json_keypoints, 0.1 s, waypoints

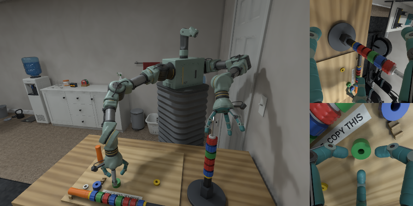R 345 -666 56, 0 -1 -100, -96 29 0, 52, tips 0 -33 134, 30 17 135, -30 17 136. L 583 -202 296, 52 -36 -78, 84 2 55, 142, tips 0 82 147, 71 -41 147, -71 -41 147. Base. Camera 968 -763 671, -82 44 -35, 48 87 -4
{"right": {"points": [345.2, -665.3, 176.4, 379.5, -676.5, 56.4, 310.7, -655.4, 56.3], "thumb": [0.0, -33.4, 134.2], "index": [29.9, 16.8, 135.2], "middle": [-29.7, 17.0, 135.7]}, "left": {"points": [520.5, -158.2, 389.3, 650.3, -200.3, 340.8, 514.8, -203.3, 251.9], "thumb": [0.0, 82.0, 146.6], "index": [71.1, -41.0, 146.5], "middle": [-71.0, -41.1, 146.6]}, "base": [0.0, 0.0, 0.000]}

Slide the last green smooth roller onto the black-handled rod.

{"right": {"points": [345.4, -665.3, 155.8, 379.4, -676.5, 35.8, 311.2, -655.6, 35.7], "thumb": [0.0, -33.2, 134.0], "index": [30.2, 16.8, 135.3], "middle": [-30.0, 17.3, 135.7]}, "left": {"points": [520.8, -158.3, 389.1, 650.5, -200.5, 340.4, 514.9, -203.5, 251.7], "middle": [-71.1, -41.1, 146.5]}, "base": [0.2, -0.2, 0.000]}
